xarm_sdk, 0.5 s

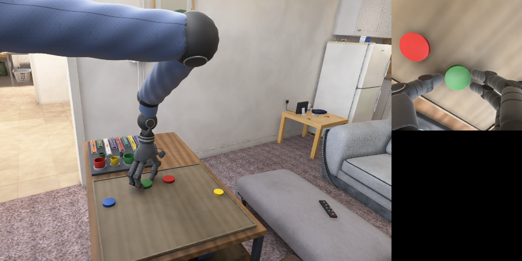R 680 -305 24, -7 0 -100, -100 -1 7, 58, tips 0 -41 168, 15 39 168, -15 40 168. Base. Camera -41 -923 616, 82 45 -35, 49 -87 5
arm.set_servo_cartesian([679.5, -304.7, 24.5, 175.9, 0.0, -89.4])
arm.set_gripper_position(326)
arm.move_thumb(0.0, -41.3, 167.6)
arm.move_index(15.2, 39.4, 168.3)
arm.move_middle(-15.2, 39.8, 168.3)
base.move(0.0, 0.0, 0.0)

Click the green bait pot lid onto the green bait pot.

arm.set_servo_cartesian([678.3, -304.6, 12.1, 175.9, 0.1, -89.3])
arm.set_gripper_position(200)
arm.move_thumb(0.0, -37.8, 164.5)
arm.move_index(15.2, 34.1, 160.8)
arm.move_middle(-15.2, 34.2, 160.8)
